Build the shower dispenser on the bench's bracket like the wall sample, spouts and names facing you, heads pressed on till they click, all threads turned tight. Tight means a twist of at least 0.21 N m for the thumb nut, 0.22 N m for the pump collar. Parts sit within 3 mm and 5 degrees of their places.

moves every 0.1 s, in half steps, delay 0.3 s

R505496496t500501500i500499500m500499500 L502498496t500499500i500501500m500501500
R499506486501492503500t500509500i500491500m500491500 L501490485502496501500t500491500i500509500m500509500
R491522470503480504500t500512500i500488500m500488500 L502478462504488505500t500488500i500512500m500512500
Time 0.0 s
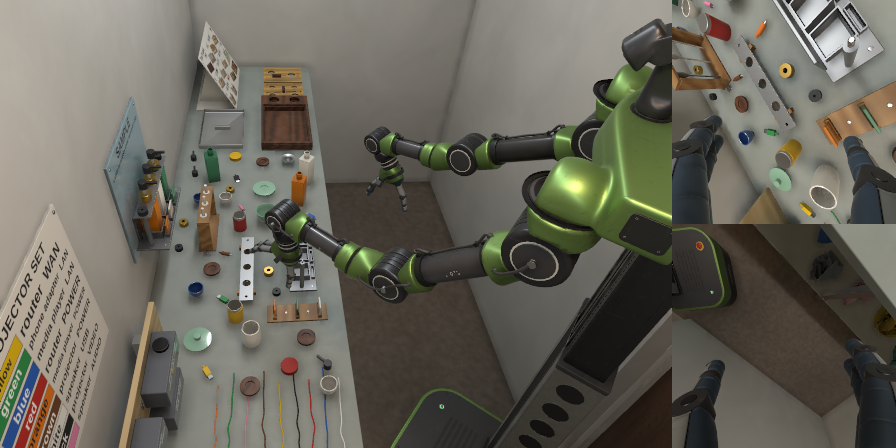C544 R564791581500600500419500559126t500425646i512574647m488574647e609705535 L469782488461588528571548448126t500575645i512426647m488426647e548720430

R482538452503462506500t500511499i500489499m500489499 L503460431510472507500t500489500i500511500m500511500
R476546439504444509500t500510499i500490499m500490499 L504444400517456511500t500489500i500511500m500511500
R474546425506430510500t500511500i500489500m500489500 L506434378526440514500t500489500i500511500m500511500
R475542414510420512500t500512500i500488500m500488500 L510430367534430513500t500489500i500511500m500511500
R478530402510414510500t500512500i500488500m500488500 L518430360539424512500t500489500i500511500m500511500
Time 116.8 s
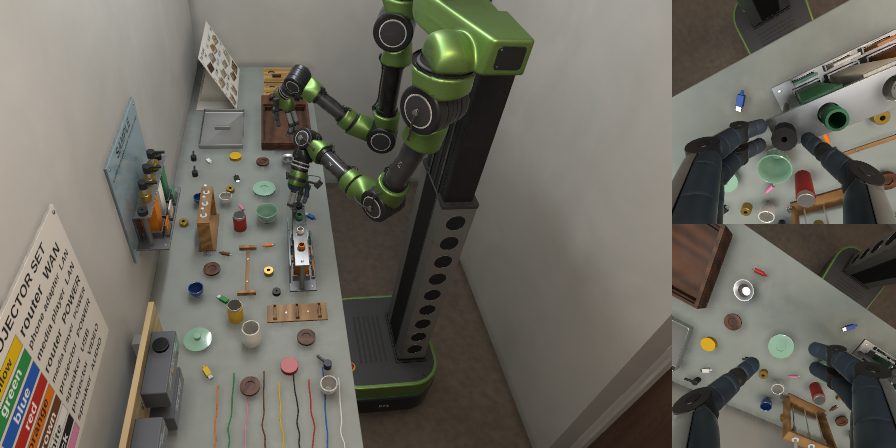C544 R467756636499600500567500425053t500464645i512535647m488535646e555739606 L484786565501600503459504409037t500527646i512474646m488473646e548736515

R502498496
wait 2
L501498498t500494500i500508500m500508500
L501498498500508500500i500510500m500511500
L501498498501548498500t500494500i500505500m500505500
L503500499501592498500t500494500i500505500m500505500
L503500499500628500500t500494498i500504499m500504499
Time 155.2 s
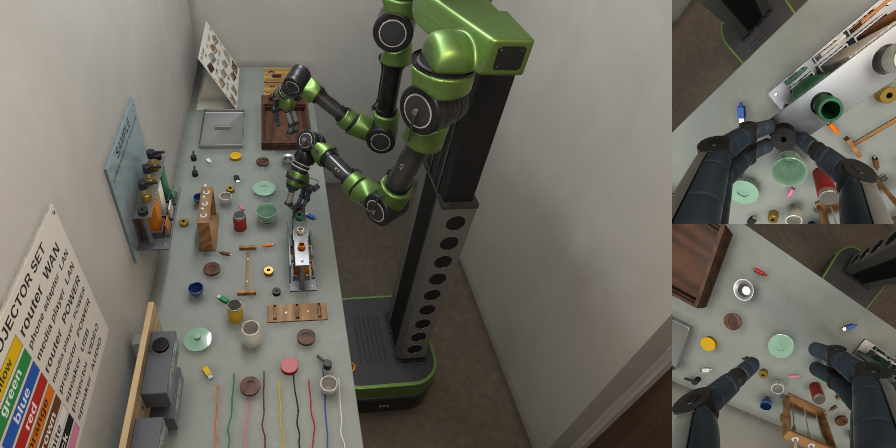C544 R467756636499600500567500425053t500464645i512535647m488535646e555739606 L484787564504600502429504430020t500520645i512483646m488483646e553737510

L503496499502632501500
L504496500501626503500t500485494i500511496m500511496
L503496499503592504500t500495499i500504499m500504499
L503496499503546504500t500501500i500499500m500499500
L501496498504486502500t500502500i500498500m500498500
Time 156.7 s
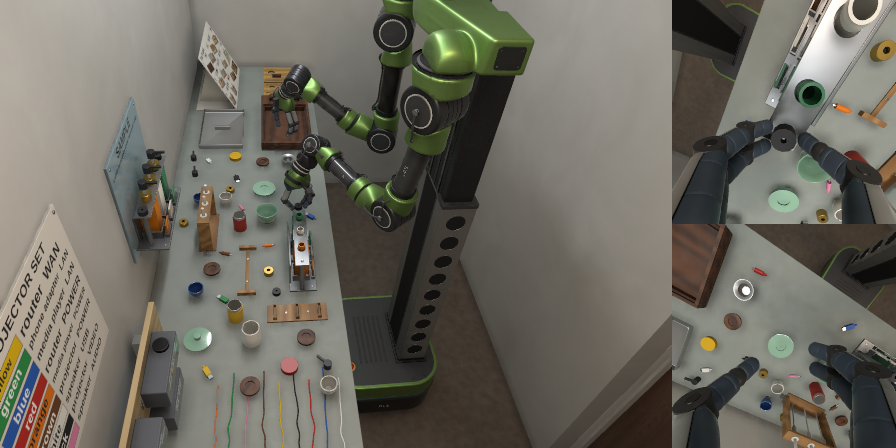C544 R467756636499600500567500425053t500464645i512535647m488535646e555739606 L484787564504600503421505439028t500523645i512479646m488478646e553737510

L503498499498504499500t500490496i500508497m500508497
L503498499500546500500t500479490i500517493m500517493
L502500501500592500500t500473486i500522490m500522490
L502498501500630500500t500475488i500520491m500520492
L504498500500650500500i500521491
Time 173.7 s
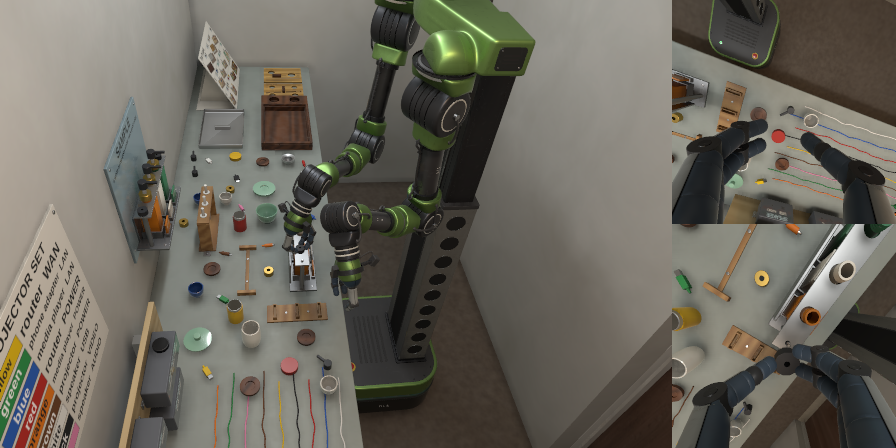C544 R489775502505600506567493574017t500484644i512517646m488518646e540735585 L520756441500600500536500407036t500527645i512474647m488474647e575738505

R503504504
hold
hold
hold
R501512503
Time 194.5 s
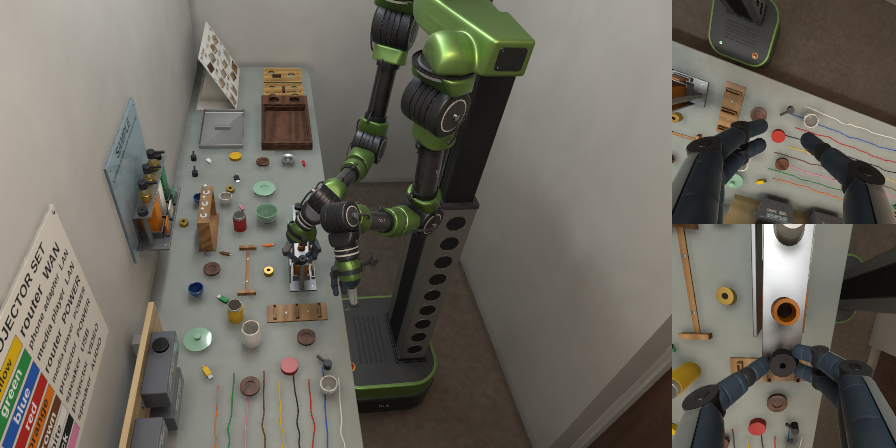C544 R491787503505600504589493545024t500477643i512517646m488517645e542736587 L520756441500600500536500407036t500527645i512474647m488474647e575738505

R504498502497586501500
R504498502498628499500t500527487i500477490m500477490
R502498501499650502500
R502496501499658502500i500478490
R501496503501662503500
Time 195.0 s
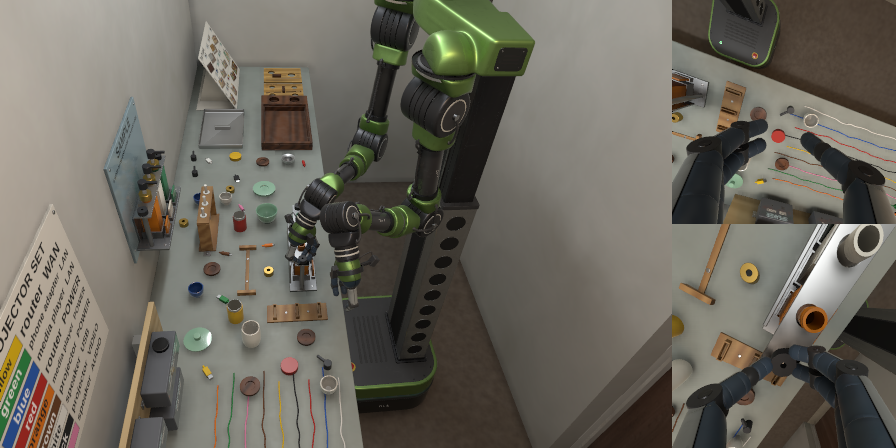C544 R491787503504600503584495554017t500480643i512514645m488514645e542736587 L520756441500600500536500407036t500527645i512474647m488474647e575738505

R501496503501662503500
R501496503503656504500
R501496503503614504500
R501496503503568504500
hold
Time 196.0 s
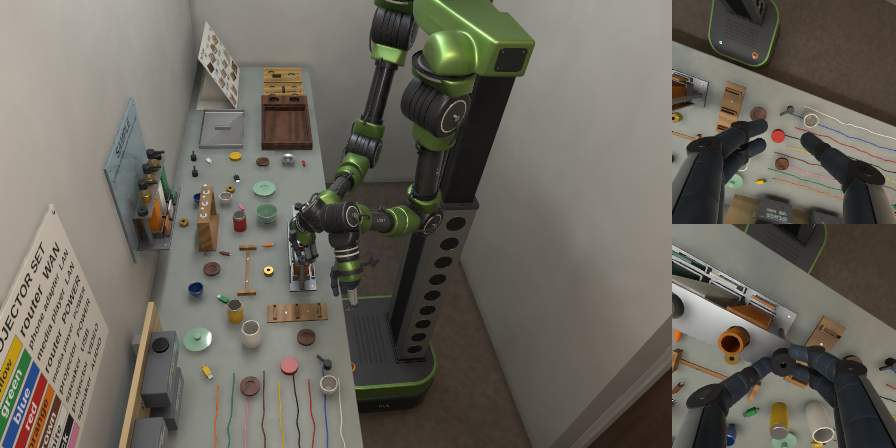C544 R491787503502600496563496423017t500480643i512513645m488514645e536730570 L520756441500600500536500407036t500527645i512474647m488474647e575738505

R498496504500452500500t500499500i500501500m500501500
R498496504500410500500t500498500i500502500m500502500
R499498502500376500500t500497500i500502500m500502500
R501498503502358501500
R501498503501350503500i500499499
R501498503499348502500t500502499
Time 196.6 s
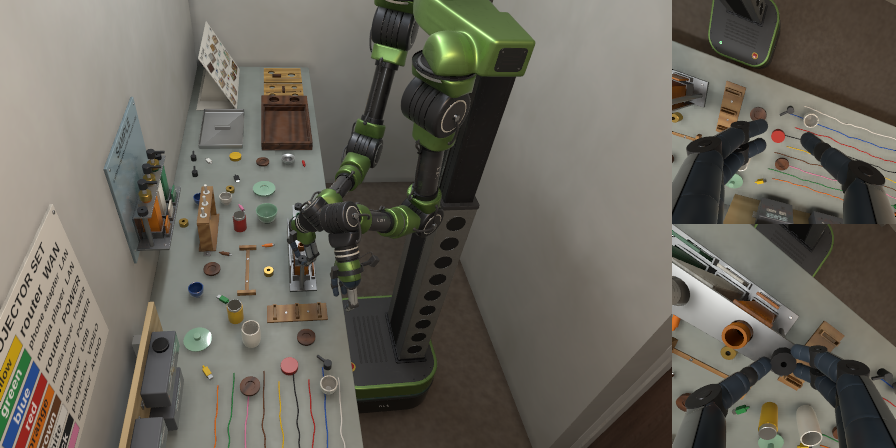C544 R491787502504600497582495443023t500477643i512517646m488517646e538732574 L520756441500600500536500407036t500527645i512474647m488474647e575738505

R501498503499348502500t500504500
R500498500496354503500t500500502i500499501m500498501
R500498500496394503500t500496502i500502501m500501500
R502498501496446503500t500508498i500493498m500492497
R503498504496518503500t500523490i500481492m500481492
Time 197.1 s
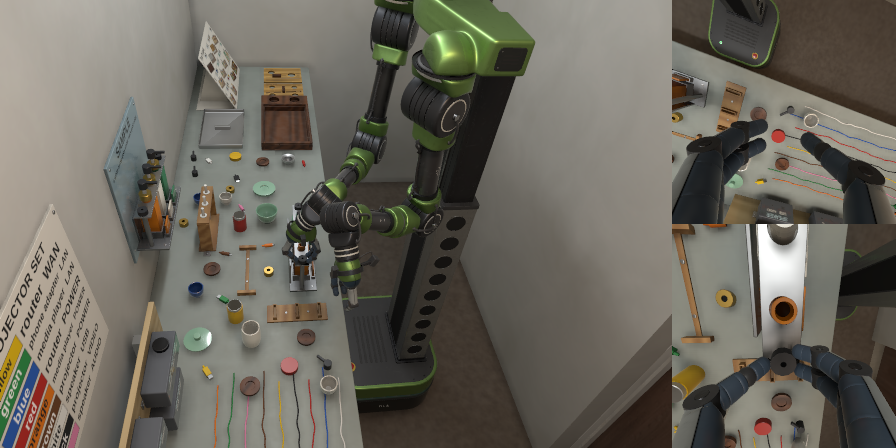C544 R491787503505600504592494539023t500478643i512517645m488518646e542736586 L520756441500600500536500407036t500527645i512474647m488474647e575738505

R503500504497576501500t500531485i500475489m500474489
R503498504498616499500t500523490i500482493m500480492
R501498503500636500500t500520492i500485494m500483494
R501498503499644502500t500519492i500486494m500484493
R501498503501646503500t500521491i500484493m500483492
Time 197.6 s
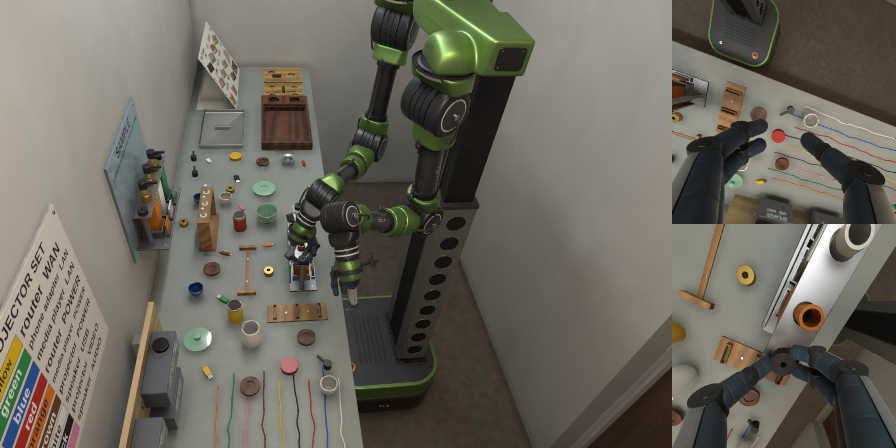C544 R491787503504600502587495549017t500480643i512514645m488514645e542736586 L520756441500600500536500407036t500527645i512474647m488474647e575738505

R501498503501646503500t500523489i500482492m500480491
R501498503501638503500t500519492i500486494m500484493
R501498503503602504500t500507498i500495498m500495498
R500496504504552502500t500499500i500501500m500501500
R500496504502482501500t500498500i500502500m500502500
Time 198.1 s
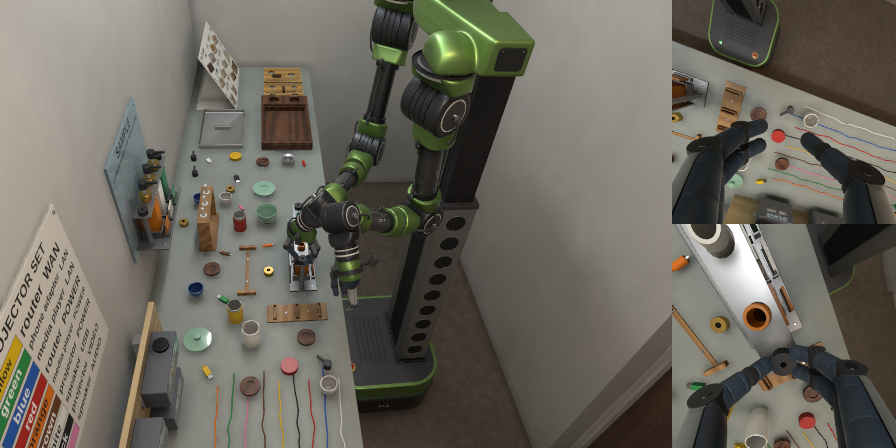C544 R491787503505600497590494457017t500480643i512514645m488514646e538732575 L520756441500600500536500407036t500527645i512474647m488474647e575738505

R500498504500422500500t500497500i500502500m500502500
R501498503500382500500
R501498503500364500500m500501500
R499498502499358502500t500501500
R499498502499356502500t500503500i500503500m500503500
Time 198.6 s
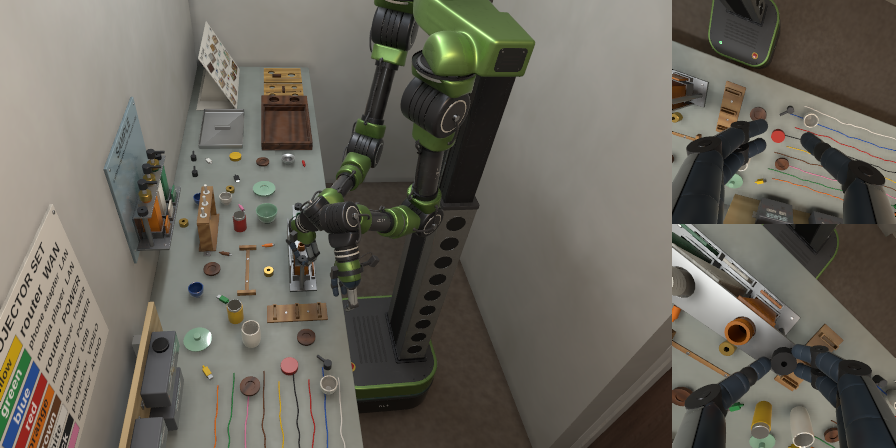C544 R491787503504600498586495449024t500477644i512518646m488518646e538732576 L520756441500600500536500407036t500527645i512474647m488474647e575738505

R500496500498354504500t500501501i500505500m500505500
R501496498498362504500t500496502i500498501m500497501
R500496500496400503500t500508498i500492498m500491498
R500498500496450503500t500521491i500482494m500481493
R501500503497520501500t500531484i500476489m500475488
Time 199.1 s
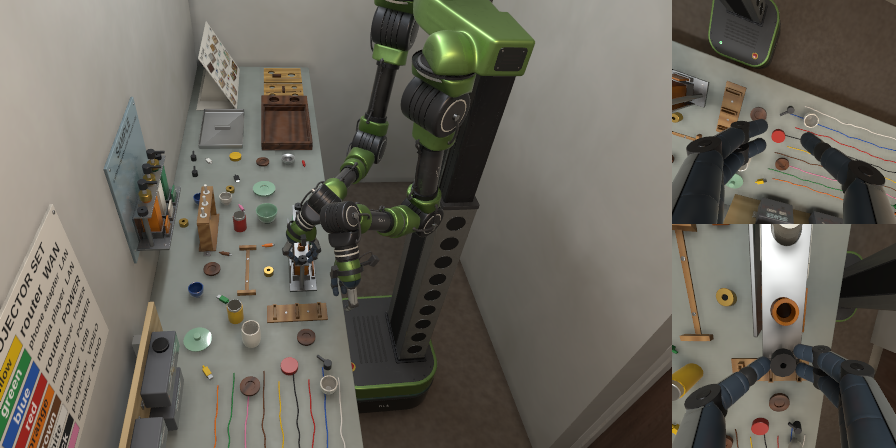C544 R491787503505600503591494541027t500477644i512520646m488521646e542736587 L520756441500600500536500407036t500527645i512474647m488474647e575738505

R503498504499576502500t500528486m500477489
R503498504499616502500m500477490
R503498504499636502500
R503498504499644502500m500478490
R503496504499646502500
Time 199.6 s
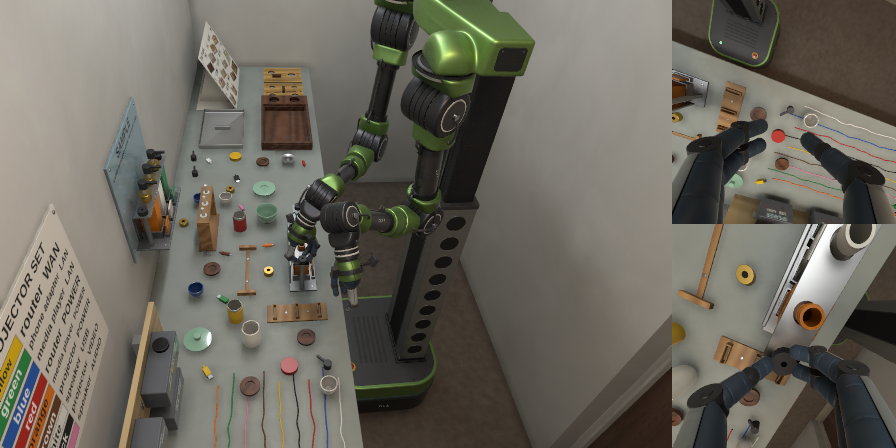C544 R491787502504600503587495549017t500480643i512514645m488515645e542736586 L520756441500600500536500407036t500527645i512474647m488474647e575738505

R503496504501648503500
R503496504501640503500t500521491i500484493m500483493
R502496505503604504500t500507498i500494498m500494498
R502496505504552502500t500499500i500501500m500501500
R500496504502484501500t500498500i500502500m500502500
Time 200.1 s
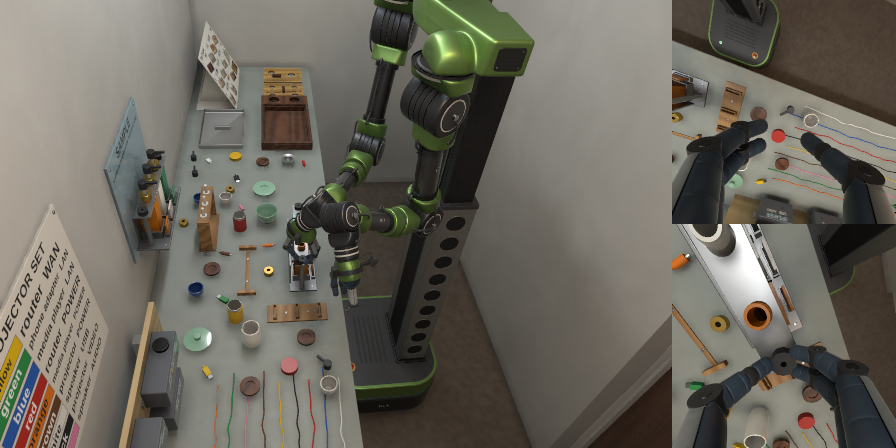C544 R491787502505600497590494457017t500480643i512514645m488514645e538732575 L520756441500600500536500407036t500527645i512474647m488474647e575738505

R500498504502424501500i500502500
R500498504500384500500
R501498503500366500500
R499498502499358502500
R500498500499356502500
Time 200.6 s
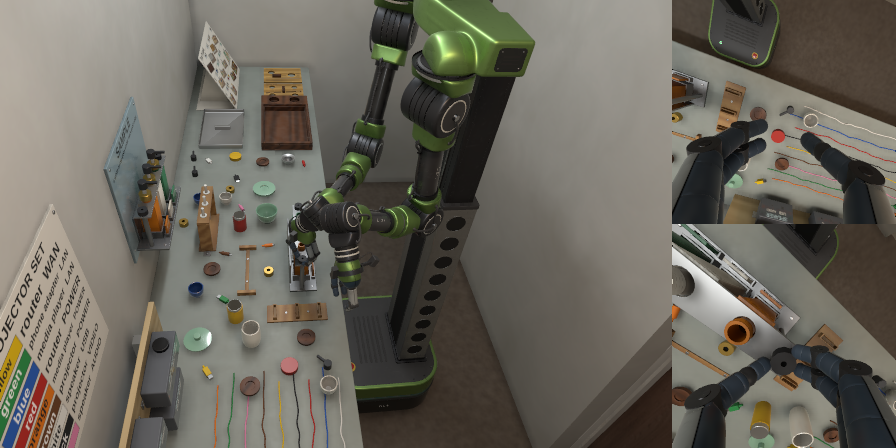C544 R491787503504600498586495449023t500478644i512517645m488517646e539732576 L520756441500600500536500407036t500527645i512474647m488474647e575738505

R500498500498354504500
R500496500498362504500t500496502i500499501m500502501
R500496500496400503500t500508498i500494498m500493498
R500496500496450503500t500521492i500485494m500484494
R501498503497520501500t500530485i500477490m500476489
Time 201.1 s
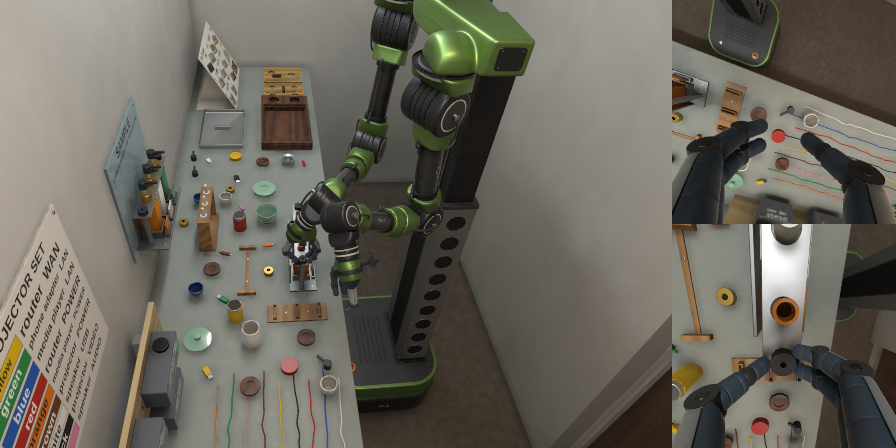C544 R491787503505600503591494541023t500477644i512517645m488517646e542736587 L520756441500600500536500407036t500527645i512474647m488474647e575738505

R503498504497576501500t500527487
R504498502499616502500t500527487m500476489
R504498502499636502500
R502498501499644502500
R502496501499646502500m500477490
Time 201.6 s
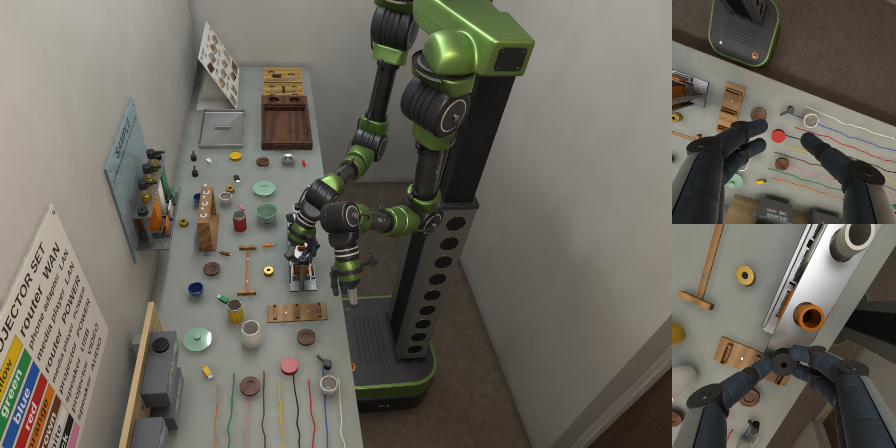C544 R491787503505600502591495542017t500480643i512513645m488515645e542736586 L520756441500600500536500407036t500527645i512474647m488474647e575738505

R502496501501648503500
R502496501501640503500
R501496503503604504500
hold
R501496503502528501500
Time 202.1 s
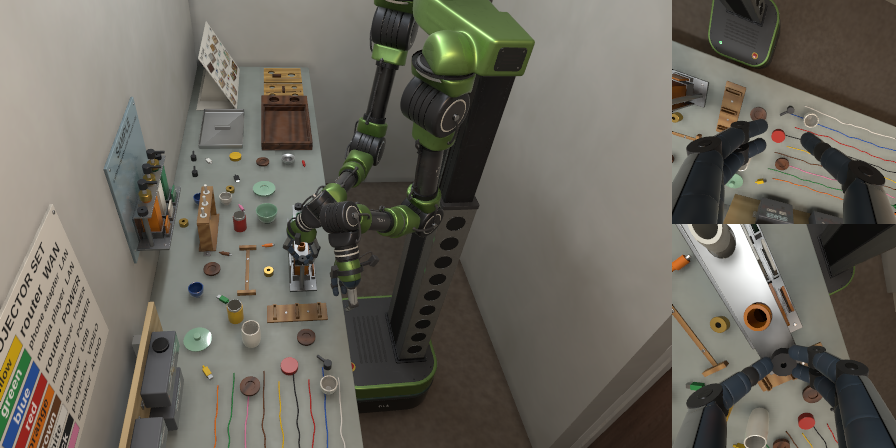C544 R491787503505600497586495449017t500480643i512513645m488515645e538732575 L520756441500600500536500407036t500527645i512474647m488474647e575738505

hold
Rt500525489i500481492m500478490
Rt500519493i500486495m500483493
Rt500514495i500490496m500487495
Rt500505499i500496499m500495499
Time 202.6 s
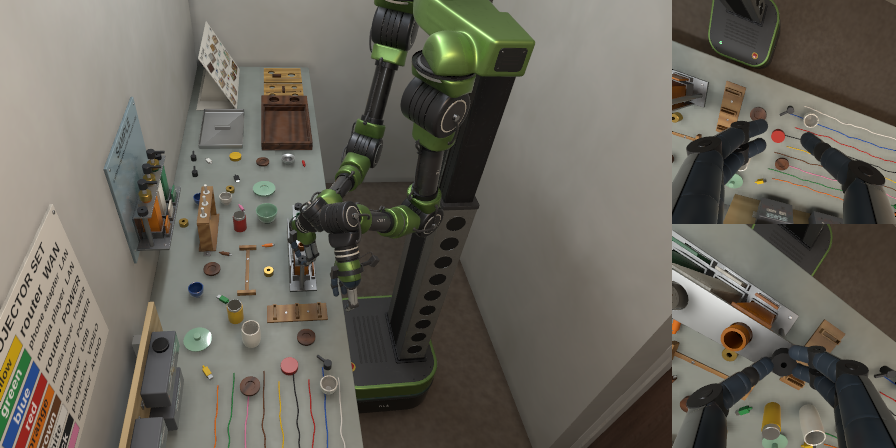C544 R491787503503600497569496428017t500480643i512514645m488515646e536730571 L520756441500600500536500407036t500527645i512474647m488474647e575738505

R501498503500490500500t500500499i500500499m500501500
R499498502500454500500t500498500i500501500m500502500
R499498502500414500500i500502499
R499498502500382500500
R501498503501364503500
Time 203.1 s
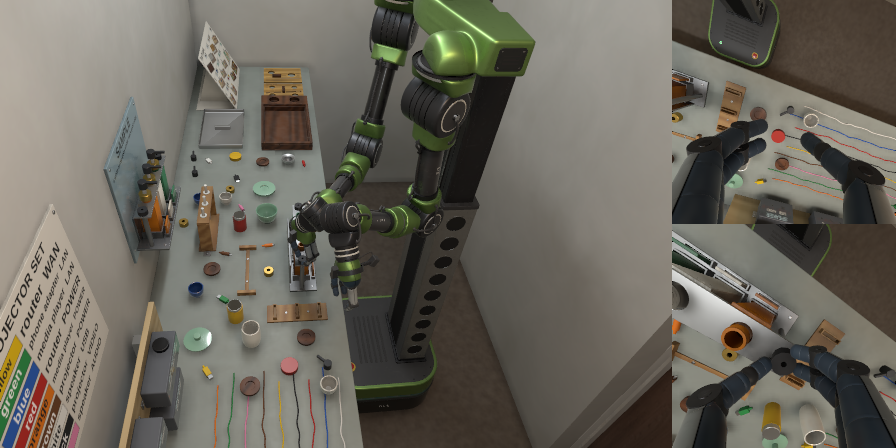C544 R491787502504600497577495437022t500477644i512517645m488517646e537731572 L520756441500600500536500407036t500527645i512474647m488474647e575738505

R501498503499358502500i500499500m500501500
R501498503499356502500
R501498503499356502500t500500499
R500498500498362504500t500500502i500500502m500498501
R500498500496400503500t500503500i500499500m500496499
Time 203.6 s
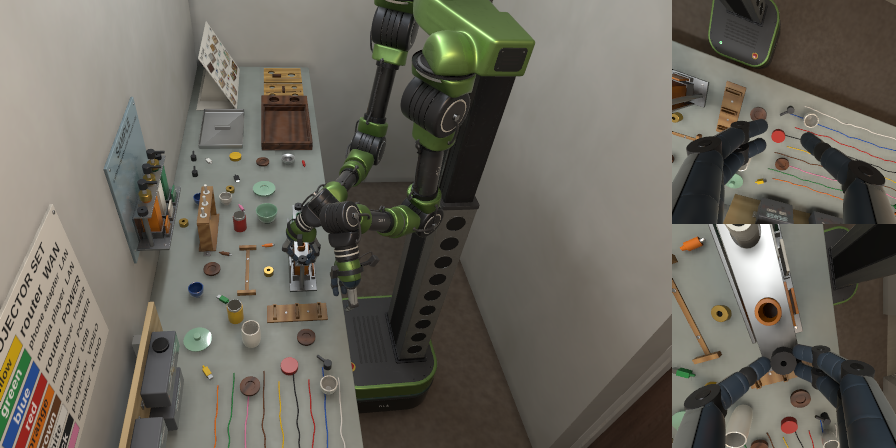C544 R491787503506600502599494513023t500477644i512517645m488518646e541735583 L520756441500600500536500407036t500527645i512474647m488474647e575738505

R501498503496450503500t500516495i500489496m500486495
R503498504497520501500t500528487i500478491m500477490
R503498504499576502500t500528486i500476490m500476489
R503498504499616502500t500528486m500476489
R503498504499636502500
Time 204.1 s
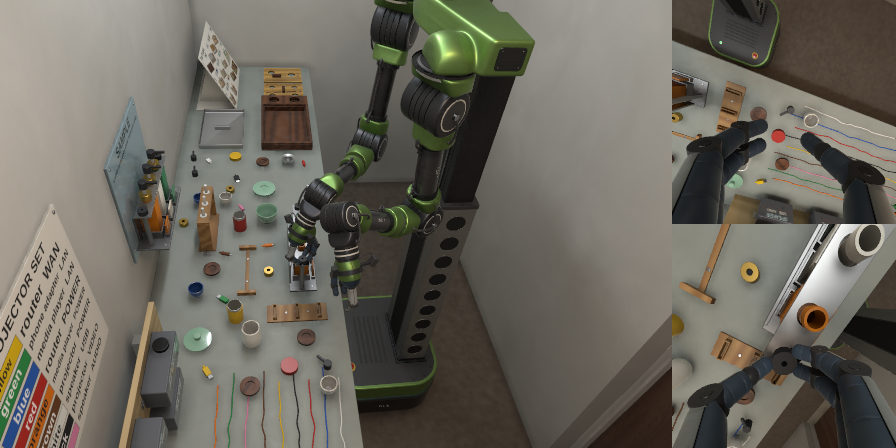C544 R491787503504600503579495561017t500480643i512515645m488514646e542736588 L520756441500600500536500407036t500527645i512474647m488474647e575738505

R503498504499644502500t500527487i500479491m500478490
R501498503499648502500i500480491
R501498503501648503500
R501496503501642503500t500520492i500485494m500484494
R501496503504604502500t500507498i500495498m500494498
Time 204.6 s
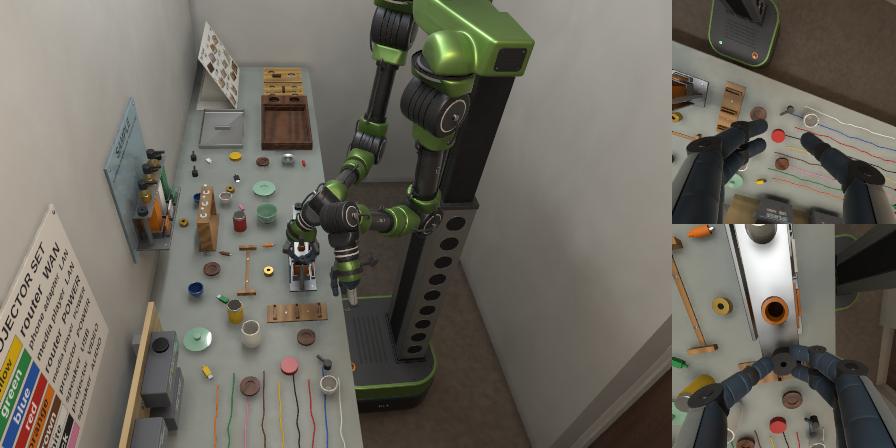C544 R491787503505600498597494476017t500480643i512515645m488514646e540734580 L520756441500600500536500407036t500527645i512474647m488474647e575738505

R500496504504552502500t500499500i500501500m500501500
R500496504502482501500t500498500i500502500m500502500
R500498504500424500500t500497500i500502500m500502500
R501498503500384500500
R501498503502366501500
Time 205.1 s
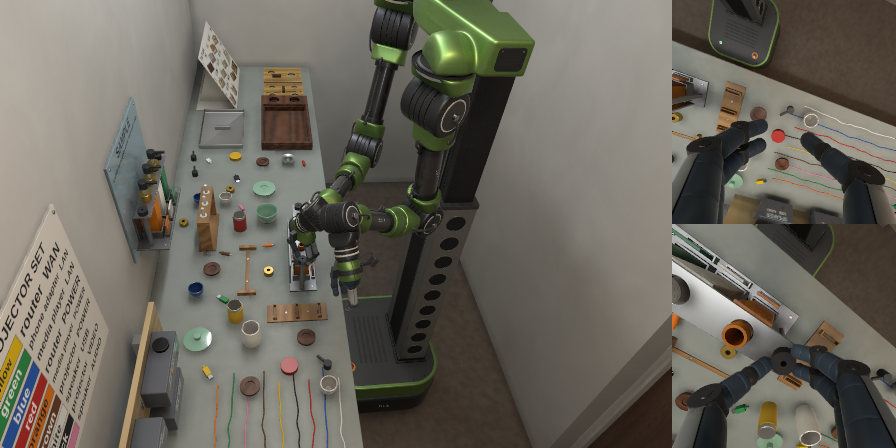C544 R491787502503600497574496433022t500478644i512517646m488516646e537731572 L520756441500600500536500407036t500527645i512474647m488474647e575738505

R501498503501358503500t500501499m500501499
R501498503499354502500t500502500i500504500m500504500
R499498502499354502500m500505500
R500496500496362503500t500496502i500497501m500498501
R500496500496400503500t500503500i500495499m500494499
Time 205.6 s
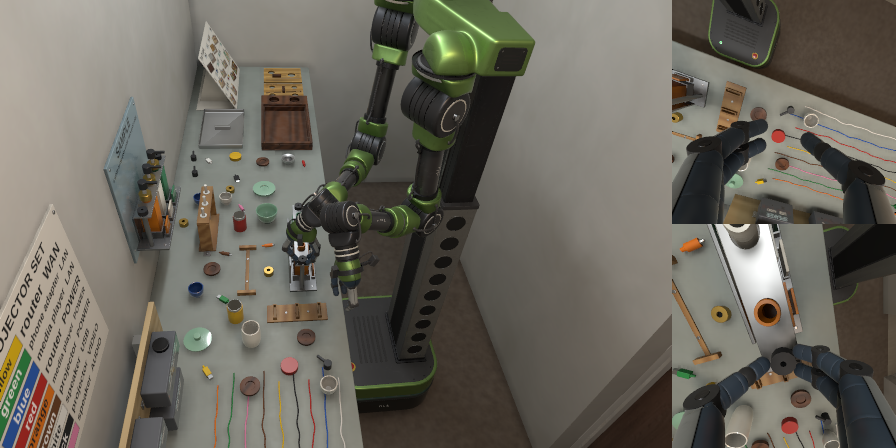C544 R491787503505600502599494513025t500477644i512519646m488518646e541735583 L520756441500600500536500407036t500527645i512474647m488474647e575738505

R502498501496450503500t500516495i500486496m500485496
R501498503497520501500t500529487i500478491m500478491
R503500504499576502500t500528486i500477490m500477490
R503498504500616500500t500528486i500477490m500476489
R503498504499636502500i500478490m500477489
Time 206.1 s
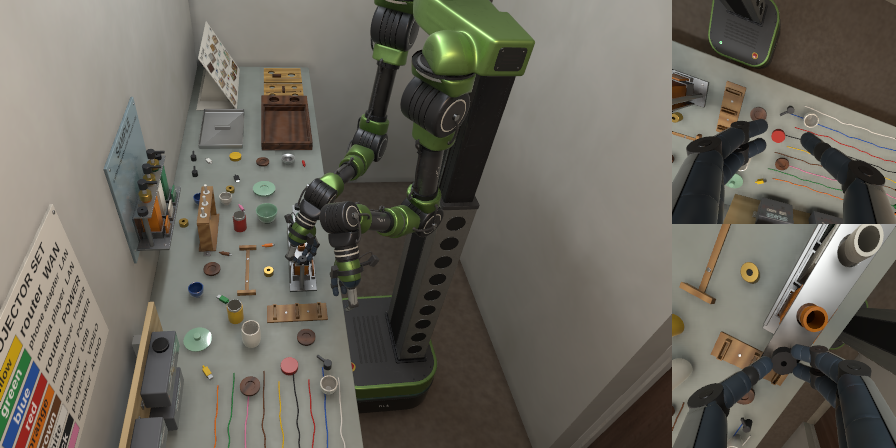C544 R491787503503600503576495565018t500480644i512515645m488515646e542736588 L520756441500600500536500407036t500527645i512474647m488474647e575738505

R503498504499644502500t500527487i500479491m500478490
R503498504501648503500
R503498504501648503500
R501498503501640503500t500520492i500485494m500484494
R501498503501602503500t500507498i500495498m500494498
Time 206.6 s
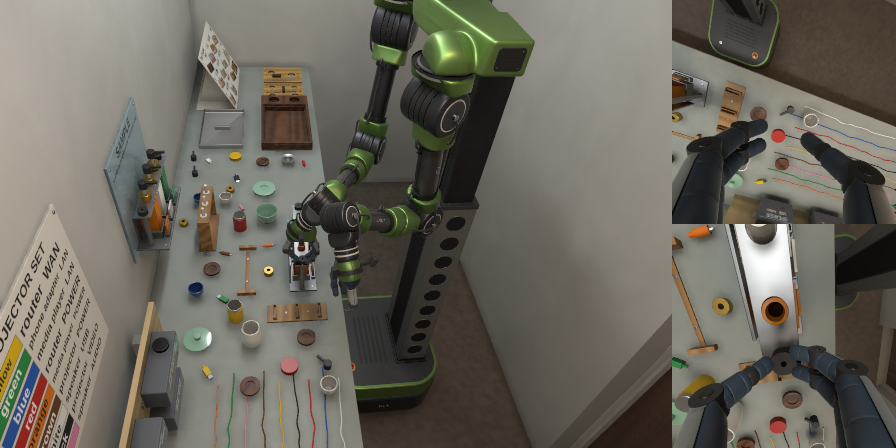C544 R491787503505600498597495476017t500480643i512514645m488514645e540734580 L520756441500600500536500407036t500527645i512474647m488474647e575738505

R501498503502552501500t500499500i500501500m500501500
R500498504502484501500t500498500i500502500m500502500
R500498504502424501500t500497500i500503500m500503500
R501498503502384501500
R501498503502366501500
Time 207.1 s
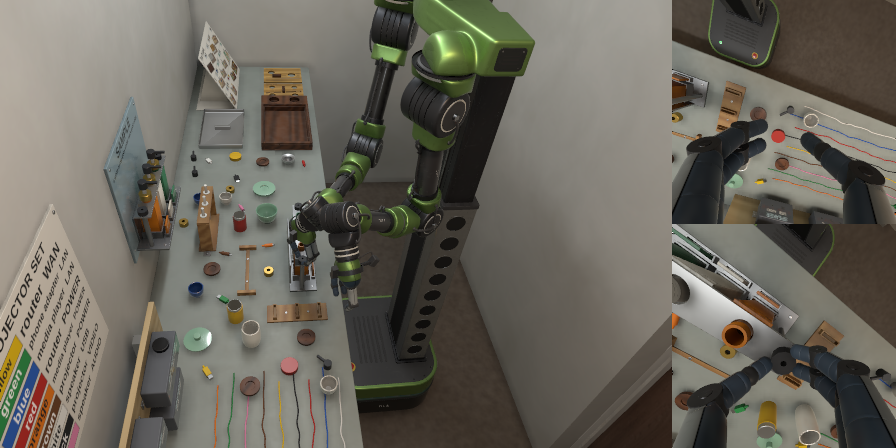C544 R491787502503600496574495433021t500478644i512516646m488516646e537731572 L520756441500600500536500407036t500527645i512474647m488474647e575738505

R501498503502358501500t500501500
R499498502499356502500i500504500m500504500
R499498502499354502500t500500501
R500496500496362503500t500497502i500498501m500497501
R500496500496400503500t500497501i500497501m500496501
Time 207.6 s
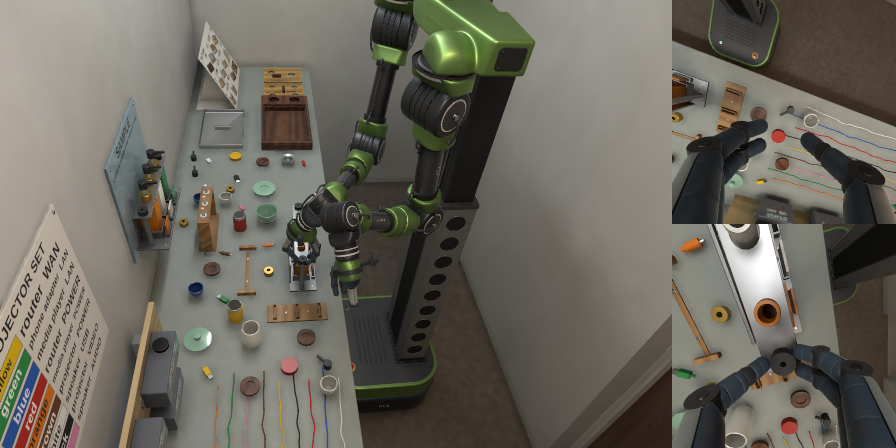C544 R491787503506600502599494513025t500477644i512519646m488519646e541735583 L520756441500600500536500407036t500527645i512474647m488474647e575738505

R500498500496450503500
R501500503497520501500t500504499i500499499m500498499
R503500504499578502500t500515496i500491497m500490496
R503498504500616500500t500526490i500483493m500482492
R501498503499636502500t500526488i500481492m500480491
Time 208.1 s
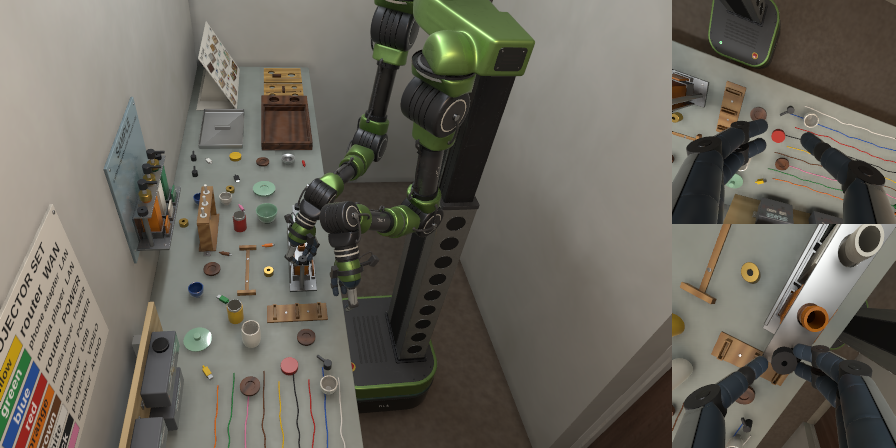C544 R491787503504600503579495561024t500476645i512518646m488517647e542736588 L520756441500600500536500407036t500527645i512474647m488474647e575738505

R502498501499644502500t500527486i500482492m500479490
R504496502501646503500t500527486i500481491m500478490
R504496502501648503500t500526487
R502496501501640503500
R502496501501604503500t500527487
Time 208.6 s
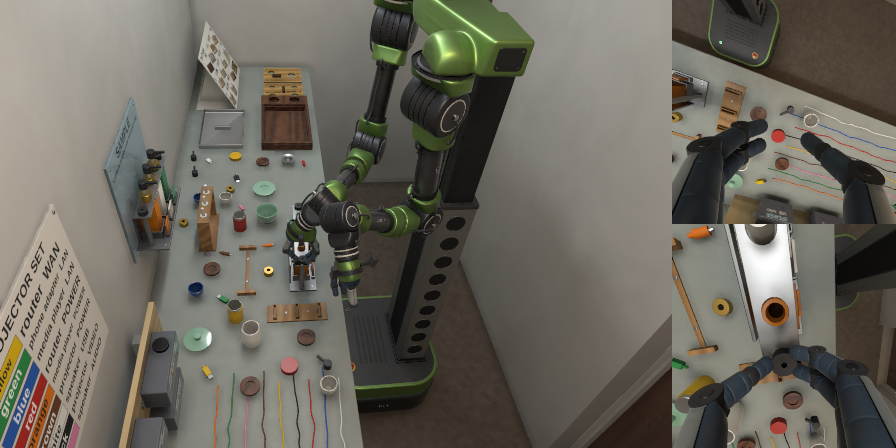C544 R491787503505600499597494475017t500481643i512514645m488515645e540734580 L520756441500600500536500407036t500527645i512474647m488474647e575738505

hold
hold
R501496503502510501500
hold
Rt500522490i500485494m500482492
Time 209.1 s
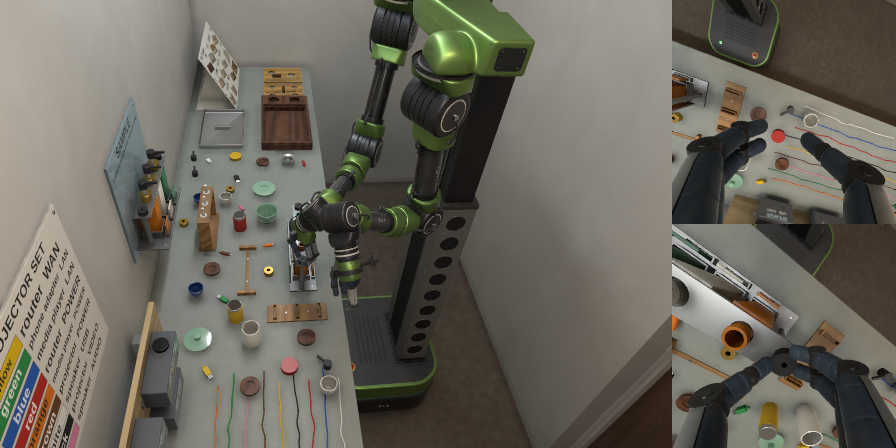C544 R491787503503600496570496429017t500481643i512514645m488515645e536730571 L520756441500600500536500407036t500527645i512474647m488474647e575738505

Rt500514495i500490497m500488496
Rt500505499i500497499m500496499
R501496503500492500500t500499500i500500499m500501500
R499496502500454500500t500498500i500501500m500502500
R499496502500412500500t500498499i500502499m500502499
R499498502500378500500i500501500
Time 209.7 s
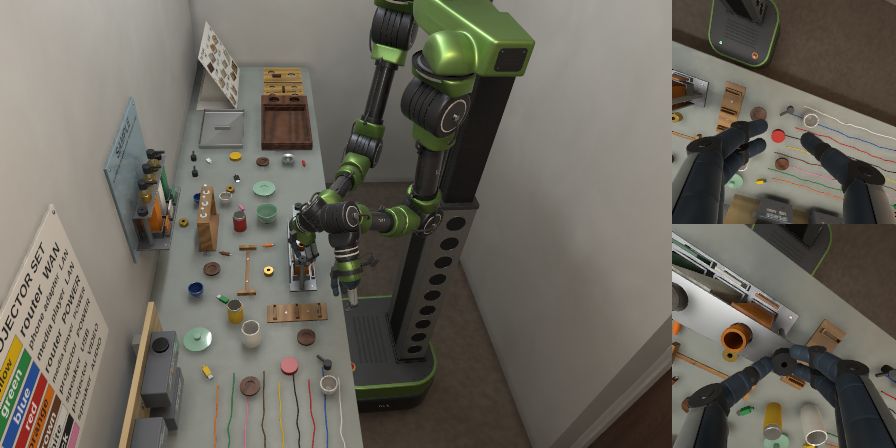C544 R491787503503600497569496428019t500480644i512515645m488516646e536730571 L520756441500600500536500407036t500527645i512474647m488474647e575738505

R501498503500360500500m500501500
R501498503499354502500t500501500
R501498503499352502500t500502500
R502498501499350502500
R502498501498358504500t500496502i500499501m500498501
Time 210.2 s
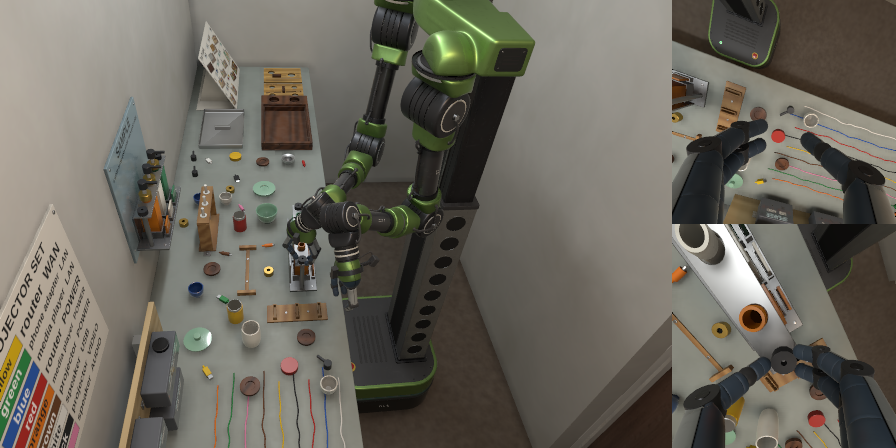C544 R491787503506600500599494485024t500477643i512518645m488519646e540734580 L520756441500600500536500407036t500527645i512474647m488474647e575738505

R500498500496396503500t500502500i500498500m500497499
R502498501496450503500t500516495i500488496m500487496
R501498503497522501500t500529487i500479491m500478491
R503500504497582501500t500528486i500477490m500478490
R503498504499622502500t500528486i500477490m500477490
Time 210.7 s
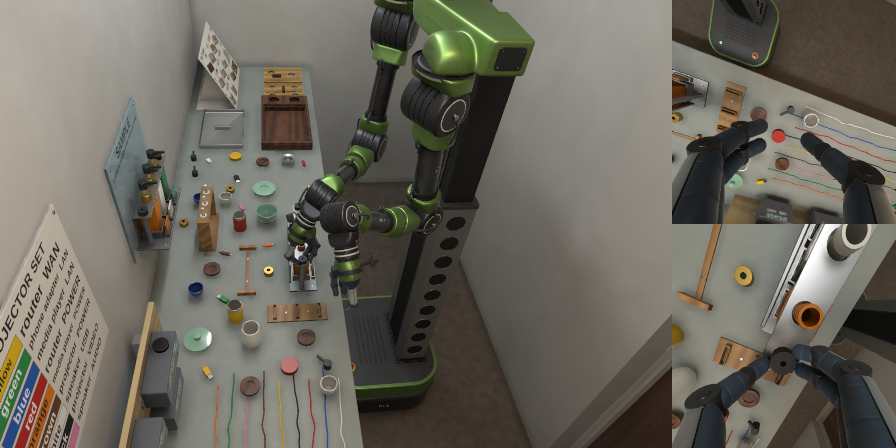C544 R491787502504600504573495568023t500478644i512517646m488517646e542736589 L520756441500600500536500407036t500527645i512474647m488474647e575738505

R503498504499642502500m500478490
R504498502499652502500
R504498502501656503500
R504498502501656503500
R501498503501648503500t500522490i500484493m500483493
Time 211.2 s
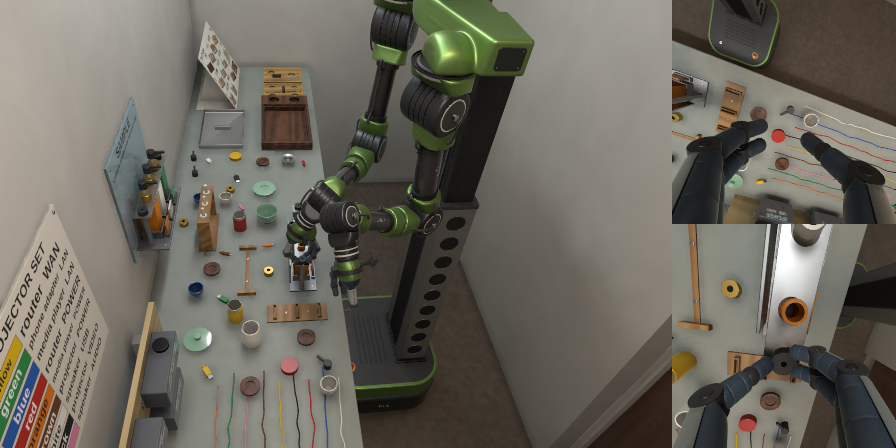C544 R491787503505600501599495516017t500481643i512514645m488515645e541735582 L520756441500600500536500407036t500527645i512474647m488474647e575738505

R501496503503608504500t500508497i500494498m500494498
R501496503504556502500t500499500i500501500m500501500
R501496503502482501500t500498500i500502500m500502500
R498498504500420500500t500498500i500502500m500502500
R500498504500378500500
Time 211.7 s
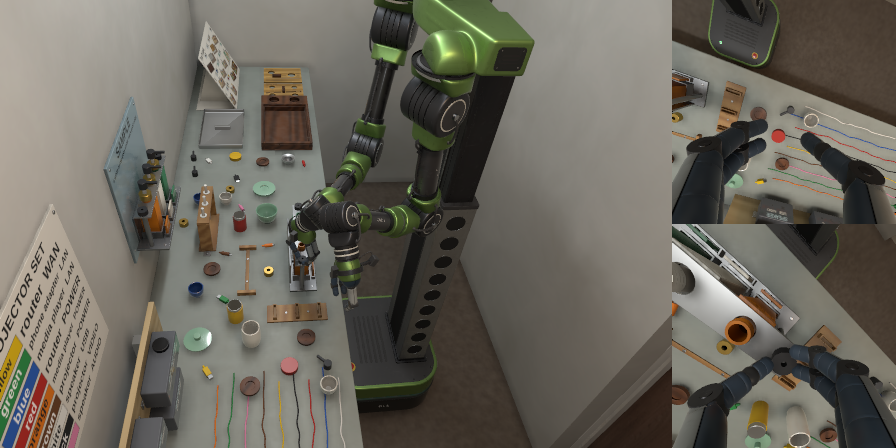C544 R491787503503600496570496429020t500479644i512516646m488516645e536730571 L520756441500600500536500407036t500527645i512474647m488474647e575738505

R501498503502358501500m500501500
R501498503501350503500
R499498502501348503500t500501500
R500498500499348502500t500502500
R500496500496356503500t500500502i500498501m500498501
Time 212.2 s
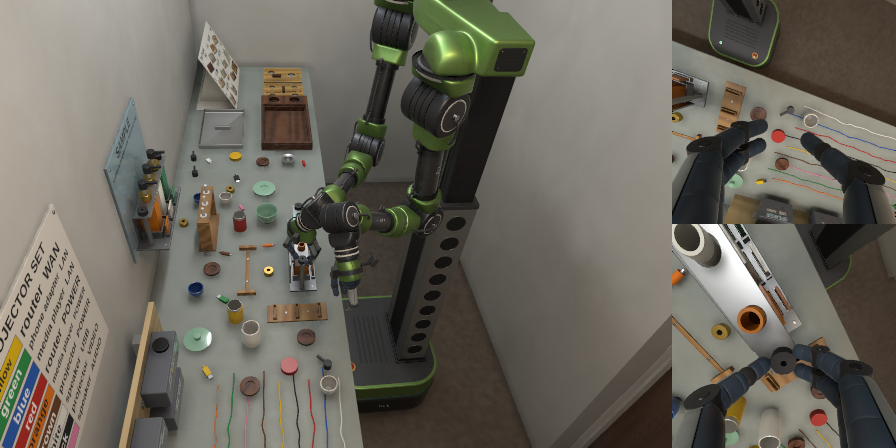C544 R491787503506600500600494493024t500477644i512518646m488518646e540734580 L520756441500600500536500407036t500527645i512474647m488474647e575738505

R500496500496394503500t500500501i500499500m500500501
R501498503496448503500t500510496i500492497m500492497
R501498503497520501500t500524489i500481492m500481492
R503500504497582501500t500529485i500475489m500476489
R503498504499622502500i500477490
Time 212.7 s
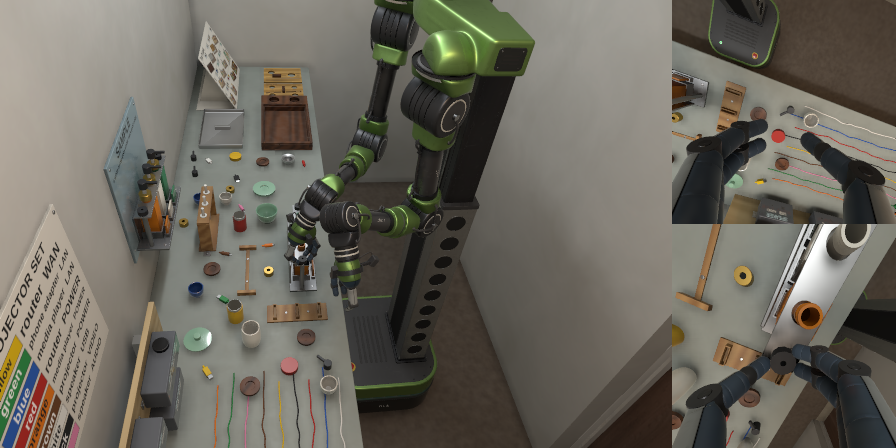C544 R491787502503600504573495568023t500477645i512517646m488517646e542736589 L520756441500600500536500407036t500527645i512474647m488474647e575738505

R503498504499642502500
R501498503499652502500
R501498503501656503500
R501498503501656503500t500527487
R501496503503648504500t500521491i500484493m500484493
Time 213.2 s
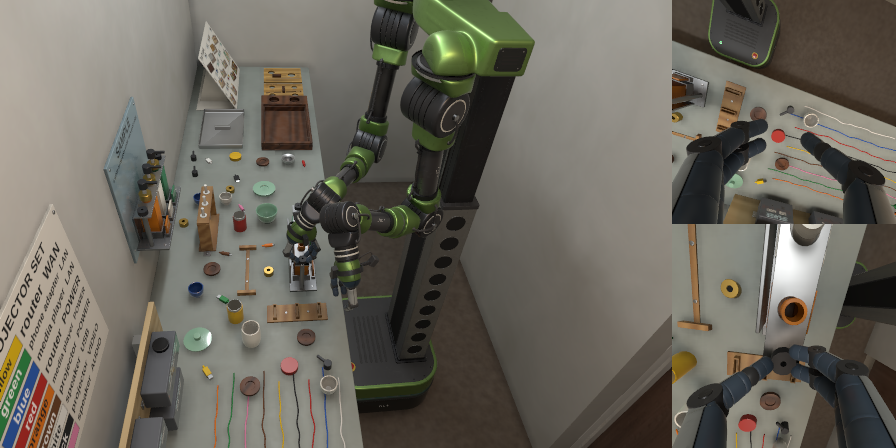C544 R491787503506600500600494506017t500480643i512514645m488514645e541735582 L520756441500600500536500407036t500527645i512474647m488474647e575738505

R501496503503608504500t500507497i500494498m500494498
R501496503504558502500t500499500i500501500m500500499
R499496502502488501500t500498500i500503500m500501500
R497496501500432500500t500498500i500504500
R497498501500394500500
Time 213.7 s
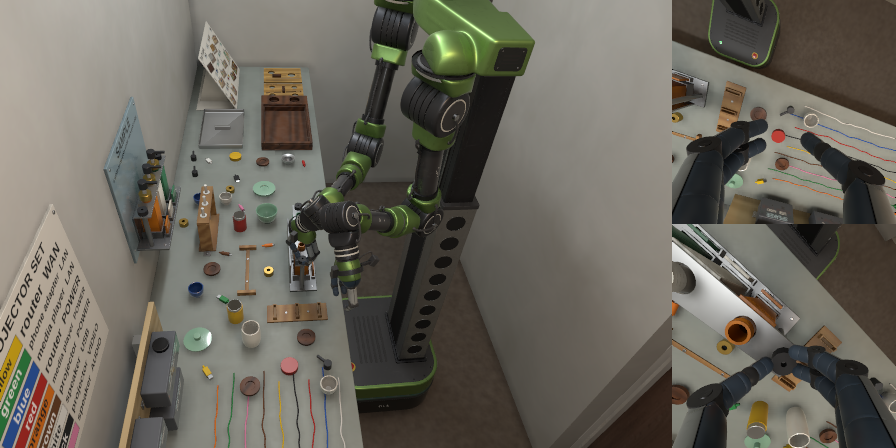C544 R491787503503600497573496431019t500479643i512513645m488517646e537730571 L520756441500600500536500407036t500527645i512474647m488474647e575738505

R499498502500374500500
R501498503502368501500t500501500
R501498503499364502500t500502500
R501498503499364502500
R501498503498370504500t500496502i500499501m500499501
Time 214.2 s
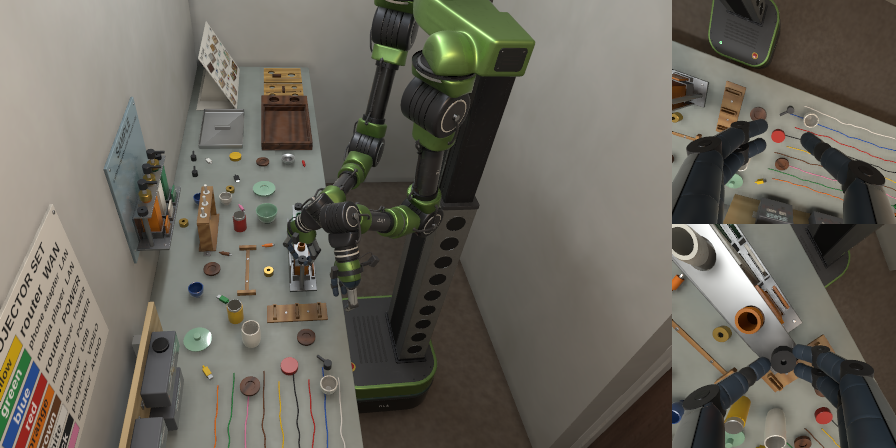C544 R491787502505600499597495476024t500477643i512518645m488517646e540734579 L520756441500600500536500407036t500527645i512474647m488474647e575738505

R501498503498406504500i500498501
Rt500502500i500499500m500498499
Rt500516494i500490496m500489495
R501498503498502499500t500528488i500481492m500480491
R501498503498546499500t500527486i500478490m500478489
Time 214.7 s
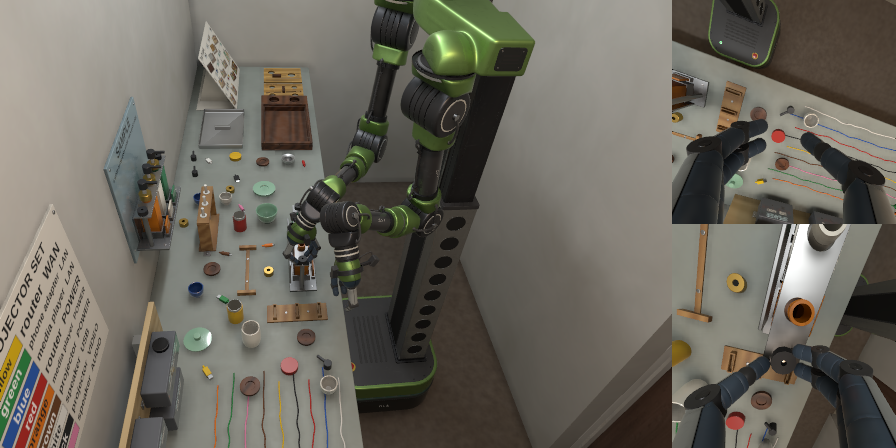C544 R491787503504600503584495555025t500475645i512517646m488517647e542736588 L520756441500600500536500407036t500527645i512474647m488474647e575738505

R503498504498592499500t500522490i500482492m500480492
R503498504500630500500t500517494i500485495m500483494
R504498502499650502500t500520492i500484494m500480492
R504498502501660503500t500524489i500483493m500477490
R504496497500656504500t500527487i500485493m500474488
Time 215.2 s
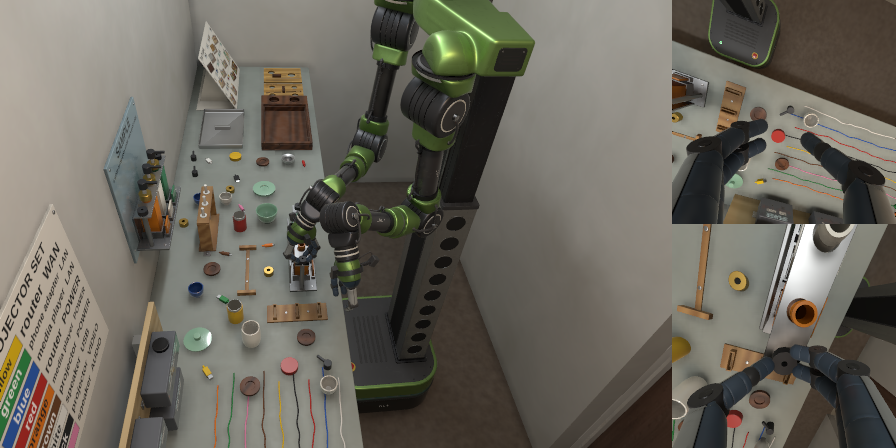C544 R491787503505600501596495526018t500480643i512514645m488516646e542735585 L520756441500600500536500407036t500527645i512474647m488474647e575738505

R500496496501616503500i500489495
R498494492503568504500i500494498m500471487
Rt500524489i500497499m500469486
Rt500521491i500494497m500474490
R494496490499506502500t500519492i500496498m500476491
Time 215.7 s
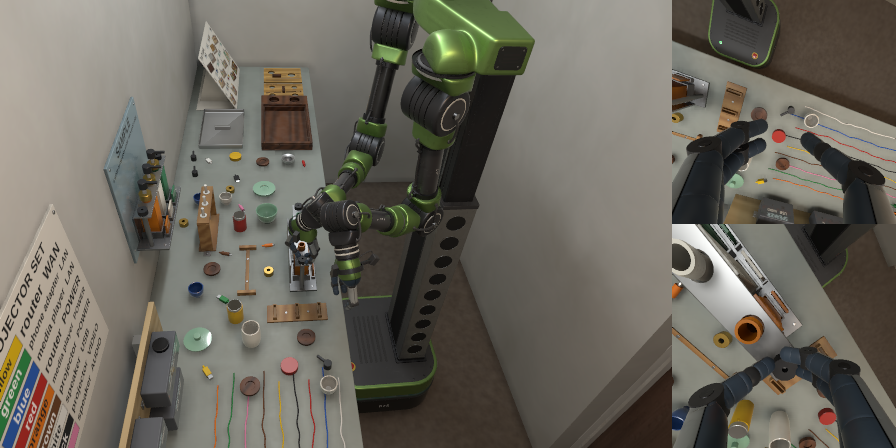C544 R491788504504600497583495445011t500483642i512503642m488519646e538732574 L520756441500600500536500407036t500527645i512474647m488474647e575738505

Rt500518492i500498498
Rt500517493i500504502m500477491
Rt500512495m500482494
Rt500504499i500501501m500494499
R496496491499492502500t500499500i500501500m500501500
